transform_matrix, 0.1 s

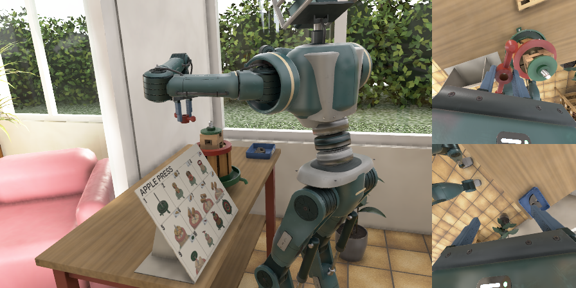R 433 -205 342, 0 1 -100, 100 -1 0, 110. L 440 259 347, 0 1 -100, -2 -100 -1, 34. Base. Camera -655 1003 648, 74 -60 -30, -65 -76 -6
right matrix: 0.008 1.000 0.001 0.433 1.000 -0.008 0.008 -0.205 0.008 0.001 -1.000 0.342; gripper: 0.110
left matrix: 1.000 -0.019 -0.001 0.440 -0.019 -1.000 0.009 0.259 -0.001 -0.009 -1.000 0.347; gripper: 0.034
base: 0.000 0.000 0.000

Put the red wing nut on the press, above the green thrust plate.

right matrix: 0.009 1.000 0.001 0.433 1.000 -0.009 0.007 -0.205 0.007 0.001 -1.000 0.342
left matrix: 1.000 -0.021 0.000 0.438 -0.021 -1.000 0.006 0.204 0.000 -0.006 -1.000 0.347; gripper: 0.000
